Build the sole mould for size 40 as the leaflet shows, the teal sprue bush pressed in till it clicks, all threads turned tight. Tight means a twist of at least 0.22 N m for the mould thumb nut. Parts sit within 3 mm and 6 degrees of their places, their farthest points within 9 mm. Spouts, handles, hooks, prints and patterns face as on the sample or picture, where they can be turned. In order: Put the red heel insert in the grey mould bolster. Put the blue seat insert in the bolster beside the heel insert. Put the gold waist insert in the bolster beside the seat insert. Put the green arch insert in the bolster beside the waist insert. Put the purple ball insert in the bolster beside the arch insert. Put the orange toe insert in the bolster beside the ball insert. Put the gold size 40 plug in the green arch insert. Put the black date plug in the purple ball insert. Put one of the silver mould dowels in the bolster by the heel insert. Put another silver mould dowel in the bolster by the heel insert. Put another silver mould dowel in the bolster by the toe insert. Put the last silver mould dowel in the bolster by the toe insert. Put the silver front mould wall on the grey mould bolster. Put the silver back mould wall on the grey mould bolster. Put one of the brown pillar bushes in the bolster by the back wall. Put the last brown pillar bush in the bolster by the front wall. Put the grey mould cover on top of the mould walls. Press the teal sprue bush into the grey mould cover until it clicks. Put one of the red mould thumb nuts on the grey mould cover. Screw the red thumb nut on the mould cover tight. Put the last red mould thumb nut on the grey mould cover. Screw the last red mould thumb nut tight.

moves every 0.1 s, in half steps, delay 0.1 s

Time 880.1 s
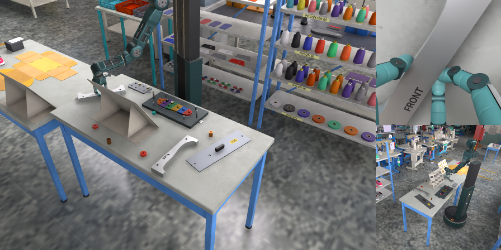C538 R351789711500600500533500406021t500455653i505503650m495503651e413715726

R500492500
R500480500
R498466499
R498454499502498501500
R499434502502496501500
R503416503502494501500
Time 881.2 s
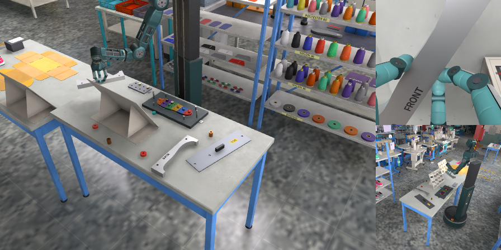C538 R356761719501600499537499407021t500455653i505503650m495503651e421721734

R601488531501480502500
R612492488501466502500
R614494461501456502500
R612494448502448501500
R609494445502440501500
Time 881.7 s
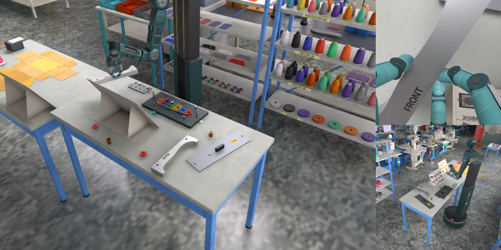C538 R383760722500600499559499420021t500455653i505503650m495503651e445729743

R606494447502434501500
R608494447499432502500
R609494445499428502500
R609494445500424500500
R609494445498422499500
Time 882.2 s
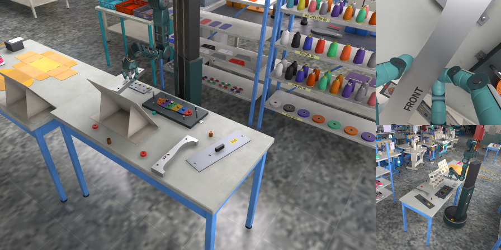C538 R411760708500600501595500468021t500455653i505503650m495503651e457729756

R609494443498420499500
R609494445498418501500
R609494445498420501500
R611496444498422499500
R612498442498426499500
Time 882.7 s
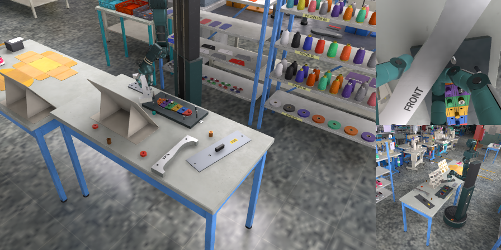C538 R439760694500600501592499538021t500455653i505503650m495503651e454729760

R606506447498434499500
R594516451496446499500
R574524464496460499500
R549524477496476499500
R525516487496488501500
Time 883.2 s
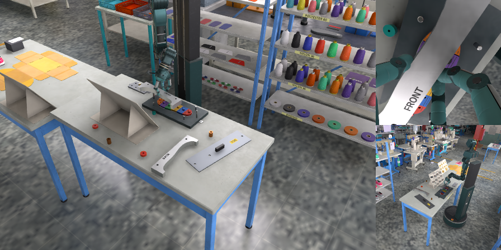C538 R462766683501600502563498577021t500455653i505503650m495503651e453729755

R511504493
hold
R502492499498500499500
hold
hold
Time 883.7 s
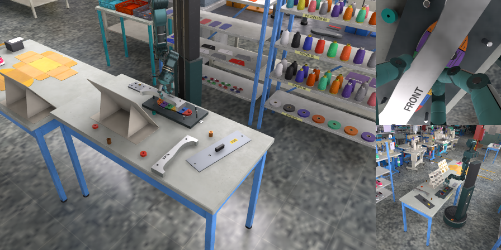C538 R465768682501600501561498579021t500455653i505503650m495503651e453729754

R517482507498498501500
R538474514
R568476523
R591488530
R595504531
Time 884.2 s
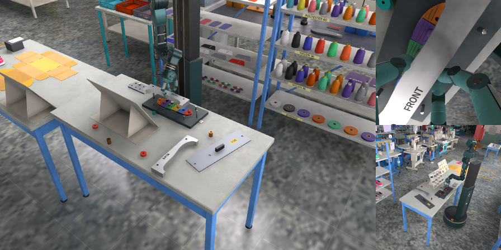C538 R475765685501600501560499580021t500455653i505503650m495503651e453730752

R579520528498502501500
R547528518
R519528508499502502500
R501514502
R498500499
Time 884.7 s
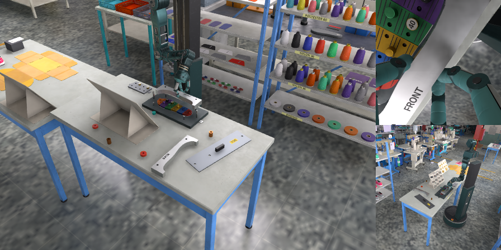C538 R489772690500600501561499579021t500455653i505503650m495503651e455730750

hold
hold
R501502502
R501510502496500501500
R499516504
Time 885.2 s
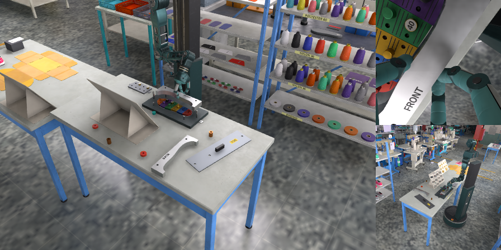C538 R489774690500600501561499579021t500455653i505503650m495503651e455730750

R499514502
R499512502
R500508500
hold
R500498500
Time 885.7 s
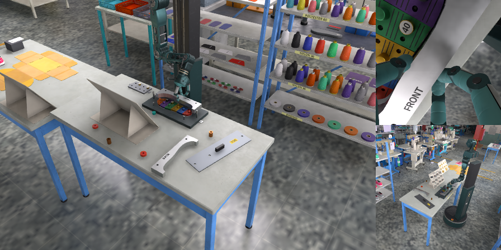C538 R489779690500600500561500579021t500455653i505503650m495503651e454730751

hold
hold
R502502501
R501512502
R499518502498500501500
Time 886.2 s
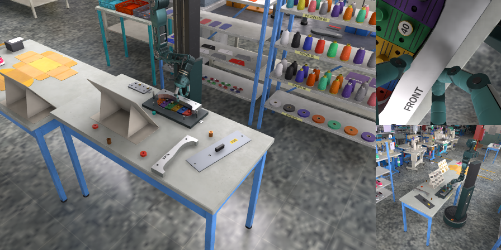C538 R489780690500600500561500579021t500455653i505503650m495503651e454730751

R499518502
R499514502
R499508502
hold
hold
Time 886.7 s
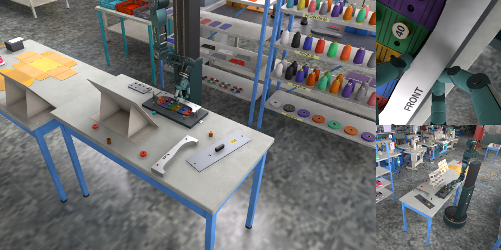C538 R489784690500600498561501579021t500455653i505503650m495503651e453729751

Rt500540485i467481466m534480464
R499498502500500500500t500514497i487492491m514492490
R499496502t500499500i500500501m500500501
Rt500499500i501500500m499500500
R500496500t500499500i501501500m499501500
